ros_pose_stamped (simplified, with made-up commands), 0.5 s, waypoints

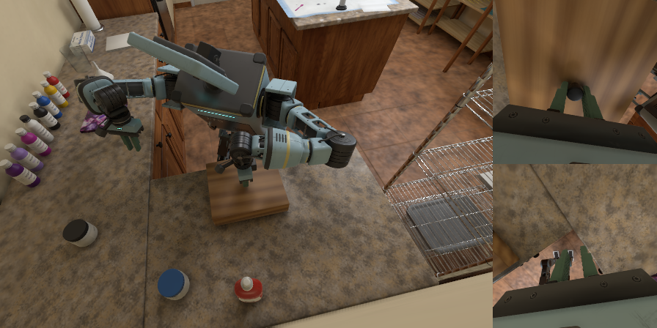R 440 -221 1094, 16 0 -99, 16 -99 2, 22. L 399 204 990, -1 -1 -100, -88 -48 1, 27. Base. Camera 825 398 1763, -53 -23 -82, -32 95 -5
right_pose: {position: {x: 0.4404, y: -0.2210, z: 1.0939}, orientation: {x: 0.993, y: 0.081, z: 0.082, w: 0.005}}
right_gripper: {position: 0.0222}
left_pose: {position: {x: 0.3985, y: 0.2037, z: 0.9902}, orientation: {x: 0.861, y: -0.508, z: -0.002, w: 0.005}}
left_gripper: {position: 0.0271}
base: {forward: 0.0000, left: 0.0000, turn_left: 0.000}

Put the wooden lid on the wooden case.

right_pose: {position: {x: 0.4406, y: -0.2210, z: 1.0940}, orientation: {x: 0.993, y: 0.081, z: 0.082, w: 0.005}}
left_pose: {position: {x: 0.3979, y: 0.2028, z: 0.9892}, orientation: {x: 0.861, y: -0.509, z: -0.001, w: 0.000}}
left_gripper: {position: 0.0551}
base: {forward: 0.0000, left: 0.0001, turn_left: -0.001}
